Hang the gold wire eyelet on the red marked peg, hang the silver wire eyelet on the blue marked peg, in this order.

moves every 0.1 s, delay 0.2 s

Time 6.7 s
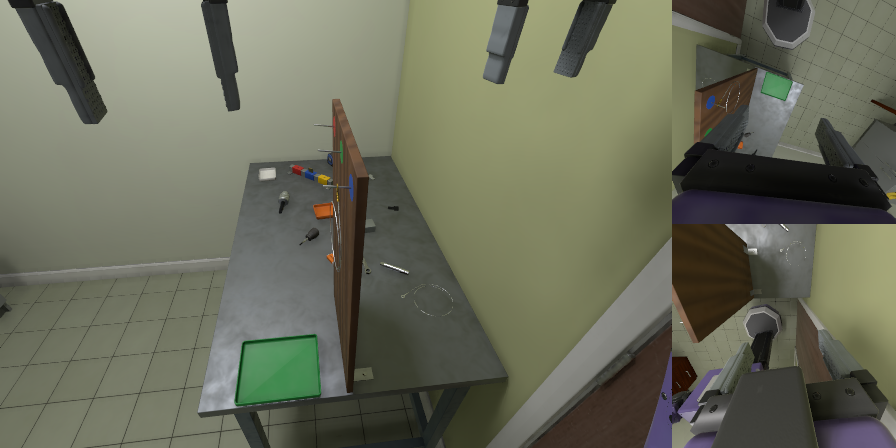C539 R559530349500600500596500528094e553516275 L465527311500600500404500472094e443517243

hold
B505500500
B518500500
B534500500
B547500499
B554500499
B553500499
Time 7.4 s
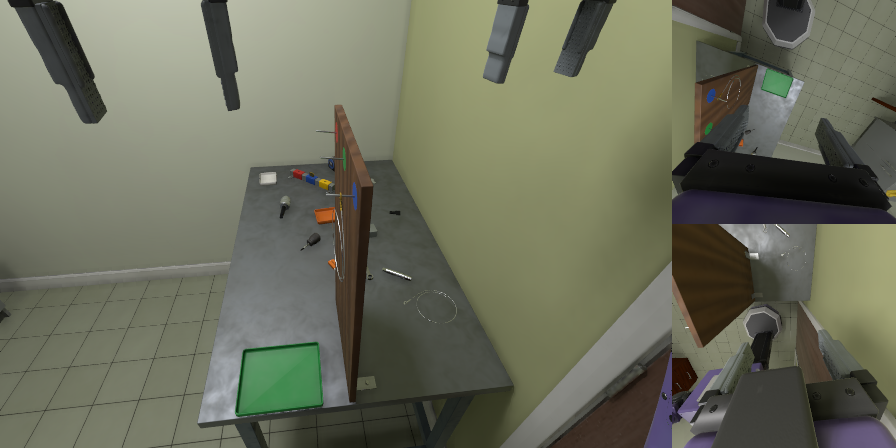C538 R559529349500600501596500528094e553516276 L465526311500600501404500472094e443517244

B544500500
B528500500
B512500500
hold
hold
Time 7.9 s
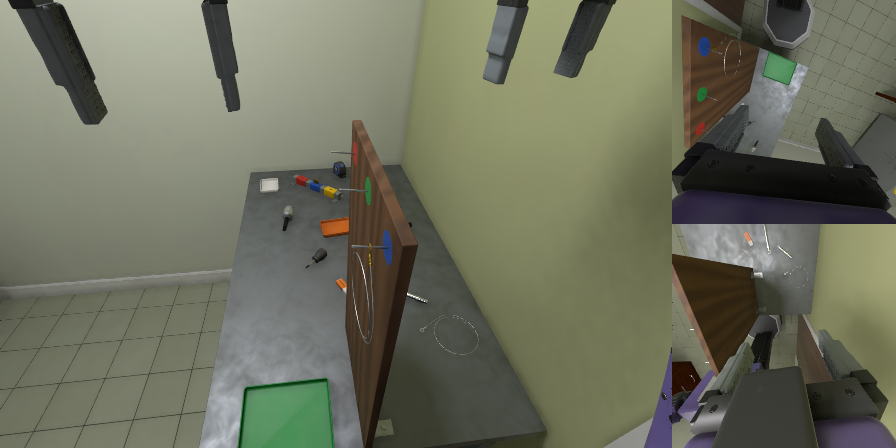C539 R559530348500600499596500528094e554516272 L466528311500600499404500472094e444516240

hold
hold
hold
hold
hold
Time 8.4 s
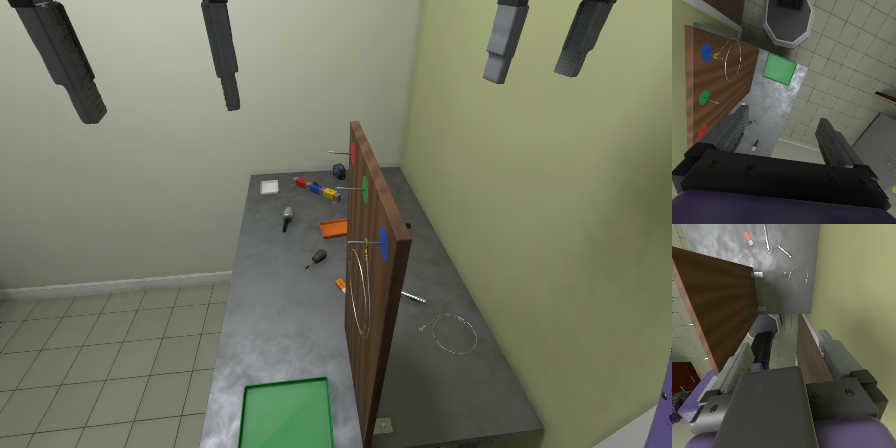C539 R559530349500600500596500528094e553516275 L465527311500600500404500472094e443517243

hold
hold
hold
hold
R499512503 L504508500500499499500
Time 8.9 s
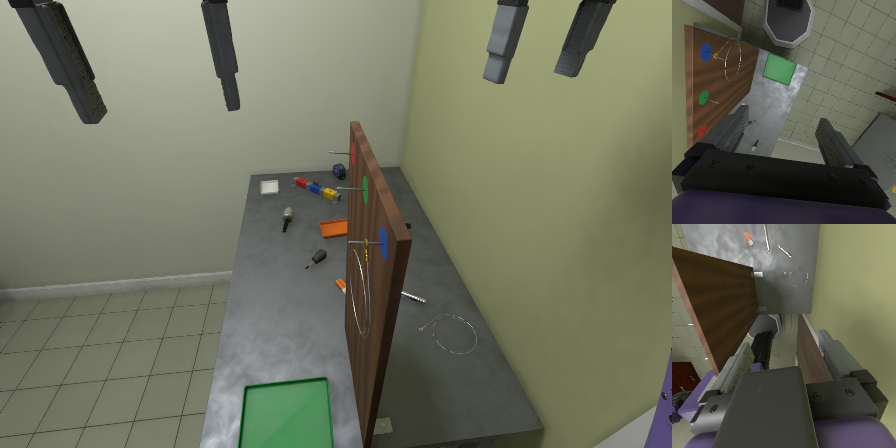C539 R559530349500600500596500528094e553516276 L465527311500600500404500472094e443517244

R498524504500499500497 L509514498500497497495
R498541505500495500500 L512518496501492493500
R498554508500489500495 L512518497501487489496
R498564511500482500500e478500492 L512517498500482486500e480493482
R498569512500477501494e481502496 L511517499500480484496e473496485
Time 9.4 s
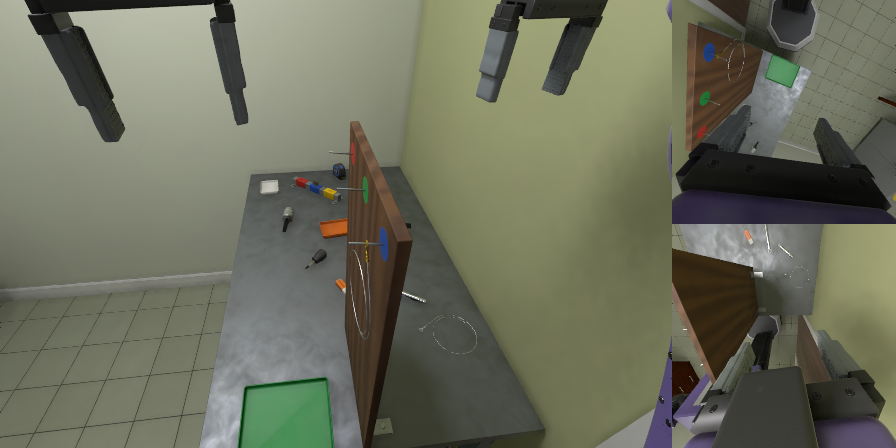C539 R558537350500600500595500530086e550515274 L468531310504600500405504468085e441516241

R498571512500474501500e484503500 L512516499499479482500e466499489
R499571511500473501495e488504503 L512516498498479482496e461502491
R498571511500472501500e491505507 L513515497497479481500e459505495
R499571510500472501495e494506511 L512515497496479482496e458507497
R499571511500472501500 L512515497495480481500e457510499
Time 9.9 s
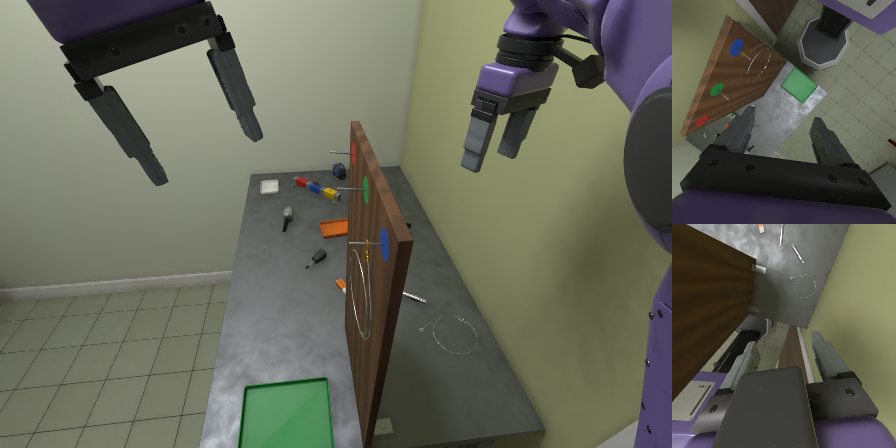C539 R558563354499600499582502557075e544516272 L473537310524597503420522445077e431514236

R499571511500472501495 L512515498494480481496e457513500
R498572511501472501500 L512515498493481481500e458516502
R498572510501472501495 L512514498492481481496e462516500
R499572510501472502500 L511514497491482481500e468513497
R499571510500473502495 L511513497490482481496e473511494
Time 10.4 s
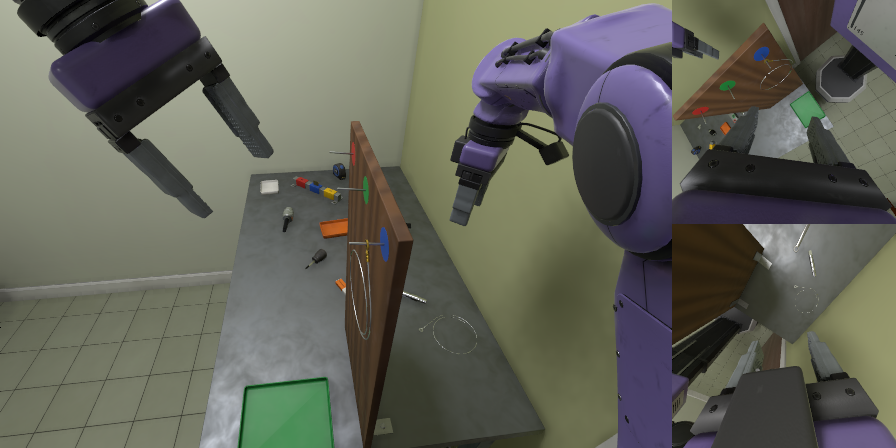C539 R557590358498600498557503582060e542519278 L477543309546589506444534424065e416518235

R500571510500473502500 L512514497489483481500
R499572510501473502495 L512514498488483481495
R500572510501472502500 L511514498488484481500
R499572510501472502495 L511514498487484481496
R500572510501472502500e512530535 L511513497486485481500
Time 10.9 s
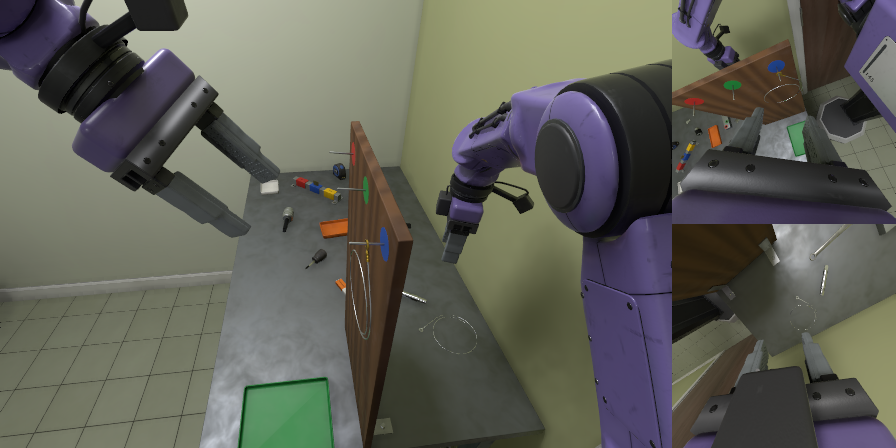C539 R557618362497600497524504597050e545525289 L482549308565576507472533410056e405522233

R499571510501472502495e511534535 L511513497486485481496
R499571510501473502500e511538534 L511513497485486481500
R500572510501473502495e513541533 L510513498485487480496
R500572510502473503500e514545532 L510512498484488480500
R501572509502473503495 L510513498483489480496
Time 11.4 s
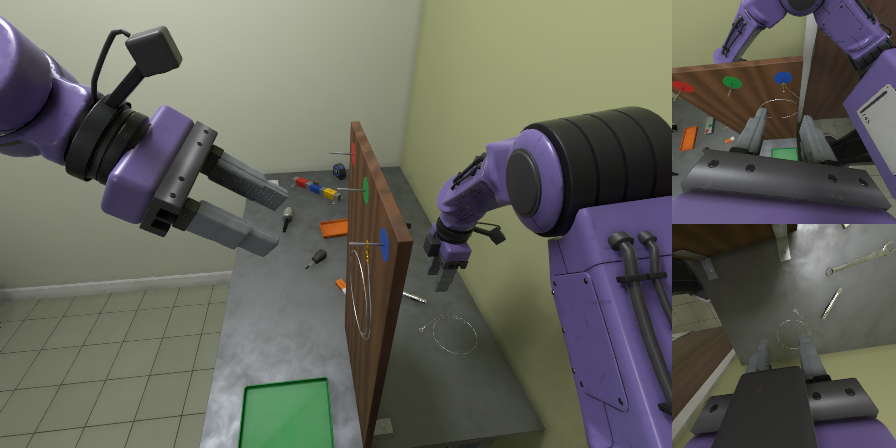C539 R557645366496600495488504599035e549536302 L486554307580559510498519402044e398526231

R500572509502473503500 L511512497483490480500
R501572508502473503496 L511512497482491480496
R501570508502475503500 L511512497482492481500
R501567507502478502500 L510512498482493481496
R501556505501485502500 L510512498481494481500
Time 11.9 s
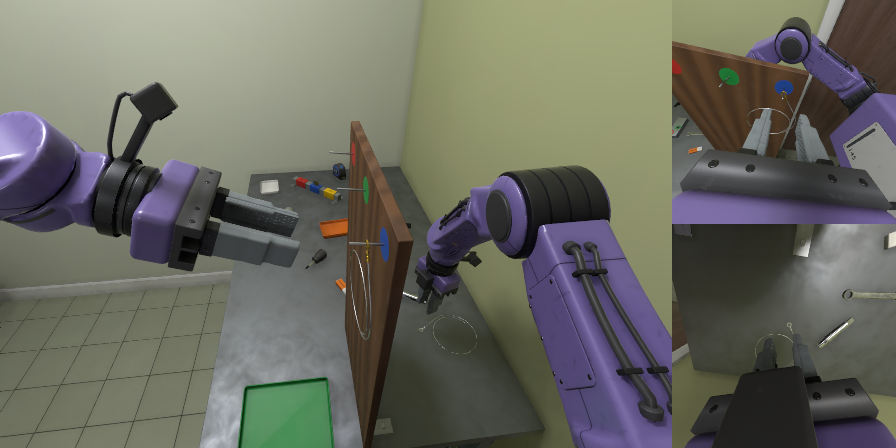C539 R557672369494600495453502588026e555554313 L490558306592539511514496401036e391532232

R500543503501491501500 L510512497481494480496
R500527502 L510512497481495480500
L510511497481496480496
L510510497482498481500
L511509498483498483500
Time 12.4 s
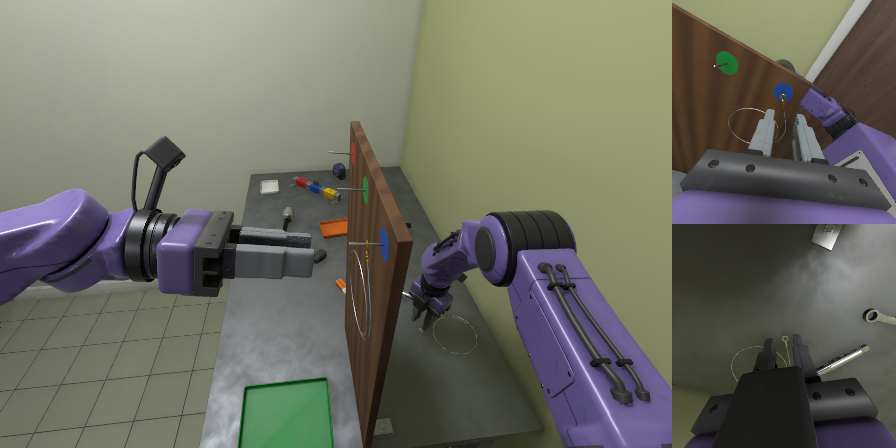C539 R557690370493600494439501579026e558572318 L494563305598517512517468407024e385541236

L515509499487499487500
L517508500
L514506500
hold
L504501499
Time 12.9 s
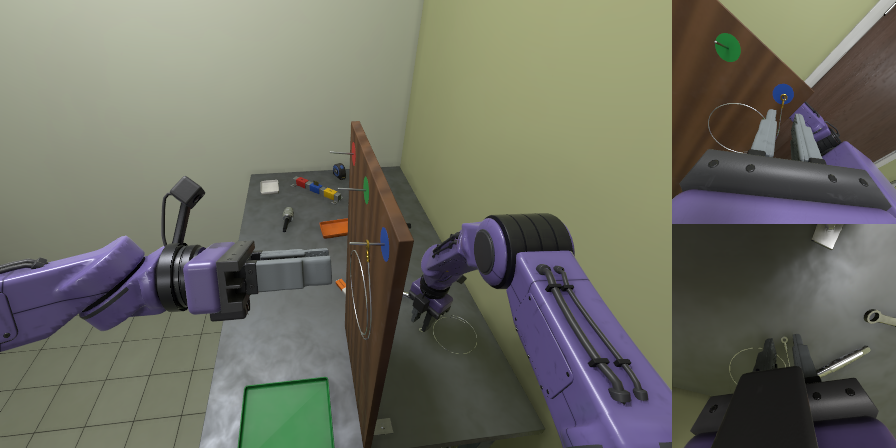C539 R557691370493600495439500579026e558573318 L499567305599501512511449415024e383551243

hold
hold
hold
R501508500500500500496 L508500502500500500496
R501516499500501500494 L515501504499500500500
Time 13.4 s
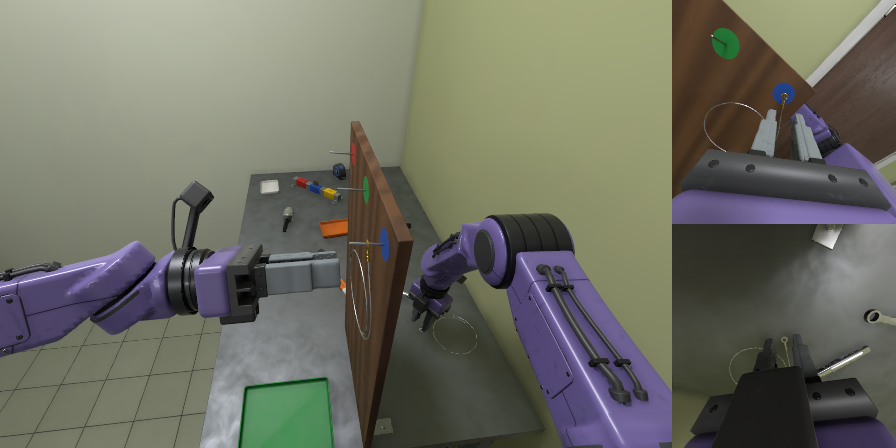C539 R557691371493600495439500579026e558573318 L501567305599500512510449415024e383552245

R501521499 L521501505
R501522500 L523501505
R501519500 L521501504
R500515500 L517500502
R500510499
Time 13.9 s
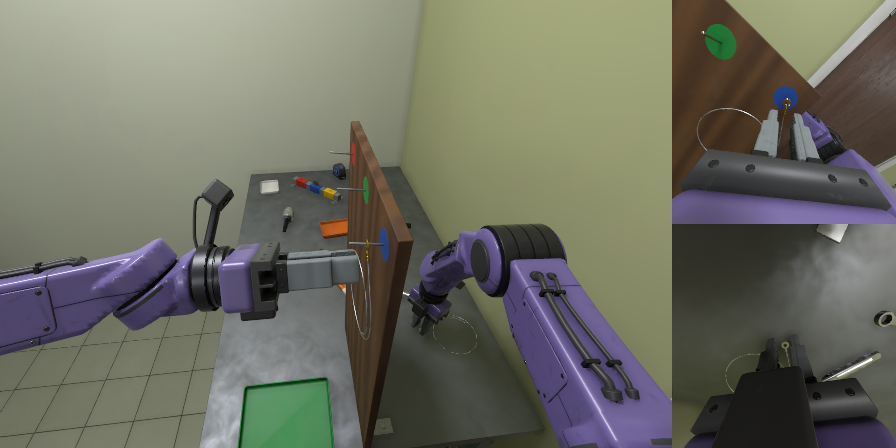C539 R558697370493600494439500580020e558578319 L507567306599500512510448415020e386552249

hold
hold
hold
hold
R500500500500500500480 L501500500500500500480
hold
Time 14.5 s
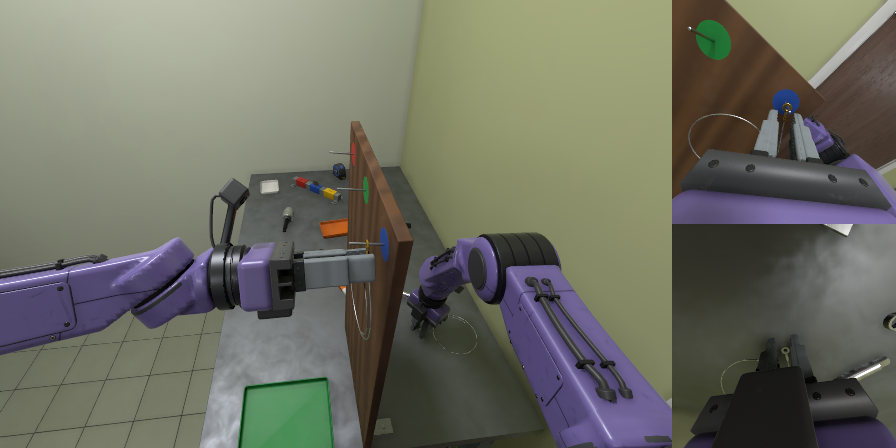C539 R558700370493600495439500580020e558581319 L510567307599500512510448415020e388552253

hold
hold
hold
hold
hold
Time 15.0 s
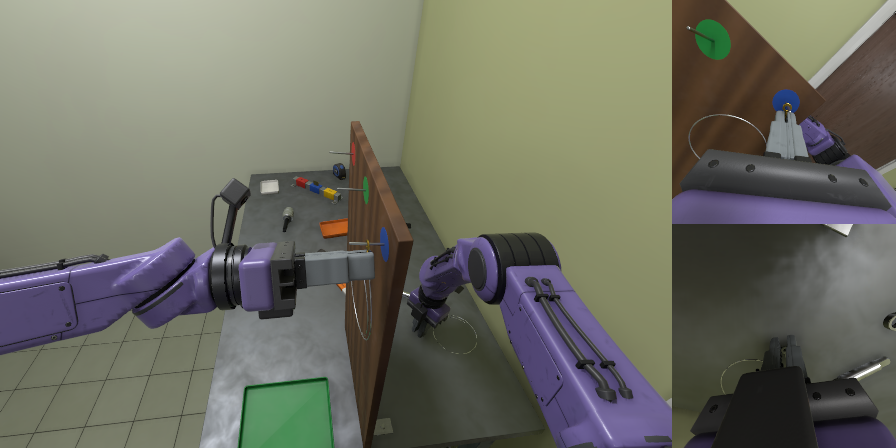C539 R558700370493600495439500580011e558581319 L510567307599500512510448415002e388552253

hold
hold
hold
R500492500e497493500 L493498499
R500482500e496484500 L486497498
R499467501 L478495497
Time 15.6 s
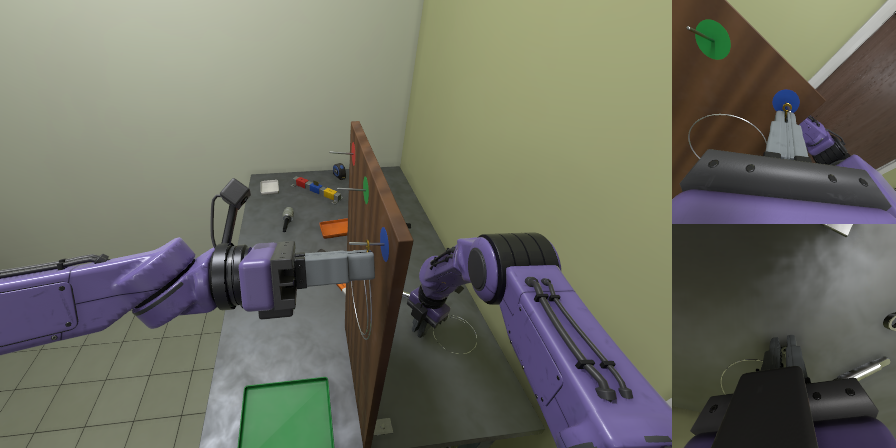C539 R558700370493600495439500580011e558581319 L510567307599500512510448415002e388552253

R498455502500500501500 L472495498
R497442503498501504500 L469495508
R496433503496501507500 L469496523
R495428503494502511500 L476498544
R494425502492503513500e521459487 L483499560
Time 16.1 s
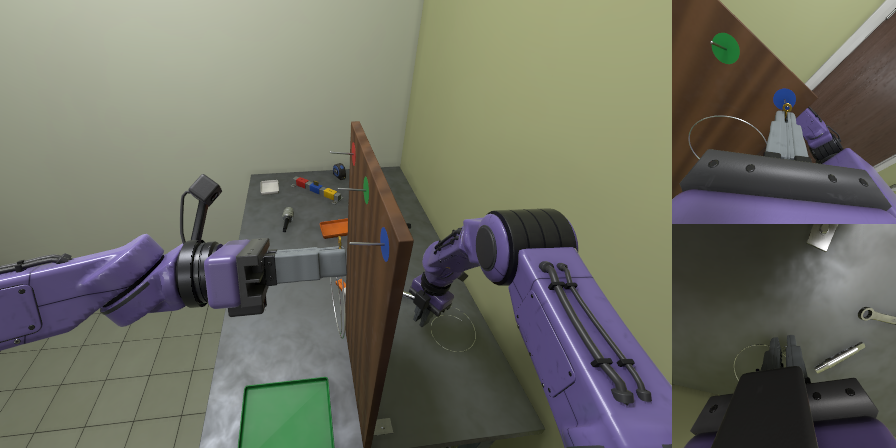C539 R557686371491599495440499580011e558571318 L502566307599500512510448415002e385551247

R492424501491503515500 L489500570
R492423501491503515500 L492501574
R491422499491503515500 L492501575
R491422498491503515500 L493501574
R491424497491502515500 L493500572
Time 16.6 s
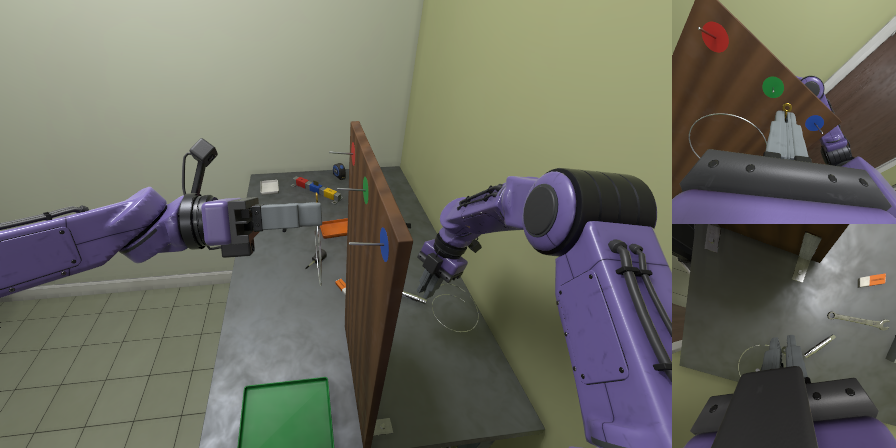C539 R554658372475596487443497582011e566555313 L495566330599500511510448415002e391551255

R492430497492502514500 L494500567
R493442497493502512500e514487490 L495500555
R495456497495501509500e509491493 L497500542500499499500
R497472498 L498500525
R498486498498500503500
